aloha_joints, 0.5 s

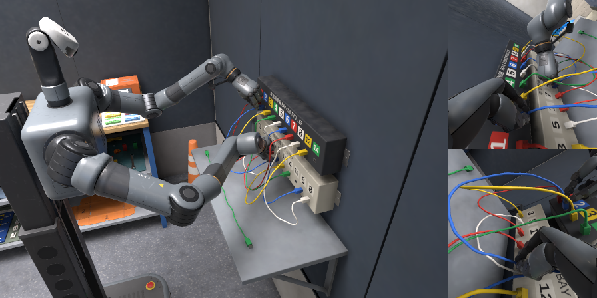R joints 56 33 -60 82 47 -35 -14, 717 17 125, 51 0 -86, 32 93 20, 0, tips 15 40 122, 24 50 125, 6 44 64, -13 42 57. L joints 46 35 -14 93 61 -72 -44, 715 165 283, 50 0 -87, -33 93 -19, 0, tips 17 -36 123, 24 -52 124, 6 -45 64, -13 -42 57. Torso joints 708. Base. Camera 277 -961 870, 21 81 -55, 96 -28 -4
[0.801, 0.612, -0.236, 1.618, 1.061, -1.251, -0.774, 0.00, 0.017, -0.036, 0.123, 0.024, -0.052, 0.124, 0.006, -0.045, 0.064, -0.013, -0.042, 0.057, 0.974, 0.576, -1.042, 1.437, 0.824, -0.604, -0.246, 0.00, 0.015, 0.040, 0.122, 0.024, 0.050, 0.125, 0.006, 0.044, 0.064, -0.013, 0.042, 0.057, 0.708, 0.000, 0.000, 0.000]

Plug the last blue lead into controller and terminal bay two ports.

[0.847, 0.595, -0.251, 1.514, 1.072, -1.226, -0.823, 0.00, 0.018, -0.050, 0.119, 0.023, -0.040, 0.119, 0.006, -0.045, 0.064, -0.013, -0.042, 0.057, 1.015, 0.536, -1.061, 1.330, 0.904, -0.574, -0.316, 0.00, 0.017, 0.043, 0.121, 0.023, 0.043, 0.122, 0.006, 0.044, 0.068, -0.013, 0.041, 0.061, 0.708, -0.001, 0.000, 0.001]
